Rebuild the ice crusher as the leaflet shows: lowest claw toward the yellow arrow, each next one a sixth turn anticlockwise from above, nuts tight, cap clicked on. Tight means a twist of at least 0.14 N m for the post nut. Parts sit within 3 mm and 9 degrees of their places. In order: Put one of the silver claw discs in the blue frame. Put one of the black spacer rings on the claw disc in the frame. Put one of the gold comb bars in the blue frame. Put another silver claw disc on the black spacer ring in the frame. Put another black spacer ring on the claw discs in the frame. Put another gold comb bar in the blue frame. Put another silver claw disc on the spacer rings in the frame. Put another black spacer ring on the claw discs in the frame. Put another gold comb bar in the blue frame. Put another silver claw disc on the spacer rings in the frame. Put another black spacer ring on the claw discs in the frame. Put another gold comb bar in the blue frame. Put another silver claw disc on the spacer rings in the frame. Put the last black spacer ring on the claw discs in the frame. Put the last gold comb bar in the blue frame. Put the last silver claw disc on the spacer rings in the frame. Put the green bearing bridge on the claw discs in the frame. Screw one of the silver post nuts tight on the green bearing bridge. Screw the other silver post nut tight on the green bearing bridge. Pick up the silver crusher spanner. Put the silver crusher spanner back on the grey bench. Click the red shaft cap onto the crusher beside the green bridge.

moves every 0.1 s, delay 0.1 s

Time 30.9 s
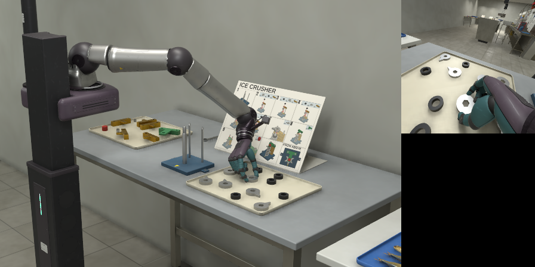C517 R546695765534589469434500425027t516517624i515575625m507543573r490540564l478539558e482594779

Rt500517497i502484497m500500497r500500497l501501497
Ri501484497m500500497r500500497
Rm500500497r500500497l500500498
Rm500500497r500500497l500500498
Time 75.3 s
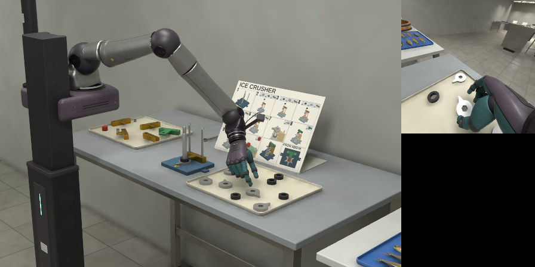C517 R545685734543589484464500407037t515511624i515582626m506543574r490540566l479539560e472576760

R498517499500501500500
R498523499
R499522499
R499517500
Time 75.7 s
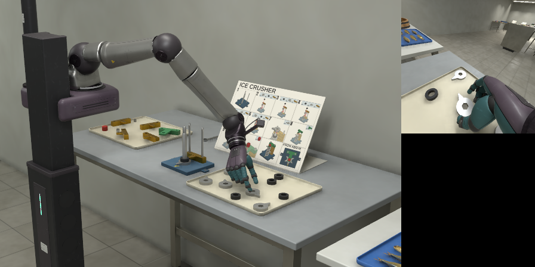C517 R545692734542589483463500407037t515511624i515582626m506543574r490540566l479539560e474581760

R499512500
hold
R498502500
hold
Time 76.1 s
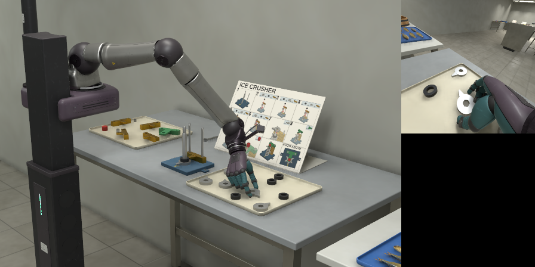C517 R545695734543589483463500407037t516511624i516582626m506543574r490540566l479539560e474584761

hold
Rt499513500i499489500
hold
Ri499488500
Rt500504499i501496499l500500499
Rt500509498i501490498m500500497r500500497l500500497
